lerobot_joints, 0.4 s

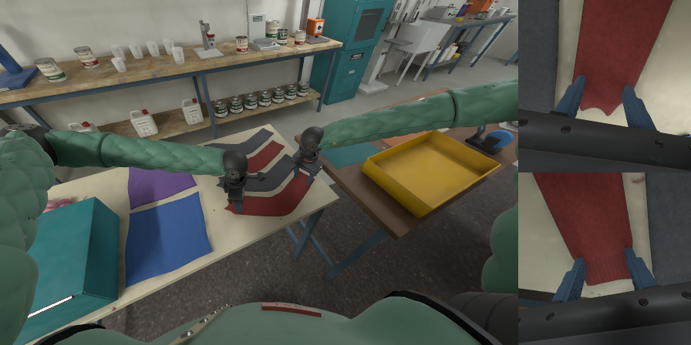R joints 101 51 -126 122 -99 63 -65, 618 -237 23, 0 0 -100, 70 72 0, 53. L joints 80 36 -103 128 72 -80 -2, 521 34 24, 0 0 -100, -99 13 0, 51. Torso joints 682. Base. Head -5 48. Camera 135 -8 622, 66 -6 -75, -9 -100 0
{"right_j1.pos": 101.1, "right_j2.pos": 50.8, "right_j3.pos": -125.7, "right_j4.pos": 121.9, "right_j5.pos": -99.1, "right_j6.pos": 63.4, "right_j7.pos": -64.6, "right_grip.pos": 49, "left_j1.pos": 80.3, "left_j2.pos": 35.5, "left_j3.pos": -103.0, "left_j4.pos": 128.0, "left_j5.pos": 72.0, "left_j6.pos": -80.3, "left_j7.pos": -2.4, "left_grip.pos": 46, "t1.pos": 682.3, "forward.pos": 0.0, "left.pos": 0.0, "turn_left.pos": 0.0, "pan.pos": -4.9, "tilt.pos": 48.0}

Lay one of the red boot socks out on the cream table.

{"right_j1.pos": 101.2, "right_j2.pos": 50.9, "right_j3.pos": -125.7, "right_j4.pos": 121.9, "right_j5.pos": -99.0, "right_j6.pos": 63.5, "right_j7.pos": -64.6, "right_grip.pos": 49, "left_j1.pos": 80.9, "left_j2.pos": 35.4, "left_j3.pos": -103.5, "left_j4.pos": 128.1, "left_j5.pos": 72.2, "left_j6.pos": -79.9, "left_j7.pos": -2.1, "left_grip.pos": 46, "t1.pos": 680.4, "forward.pos": 0.0, "left.pos": -0.1, "turn_left.pos": 0.0, "pan.pos": -4.9, "tilt.pos": 48.0}
